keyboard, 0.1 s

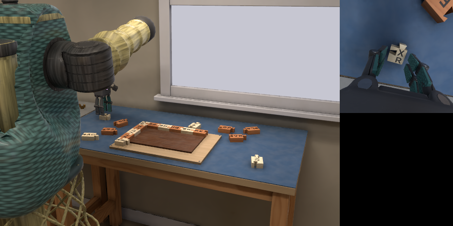R -361 630 1885, 0 100 0, -43 0 -90, 55. Base. Camera 678, 0 33 95, 100 1 0

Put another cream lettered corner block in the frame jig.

> f5
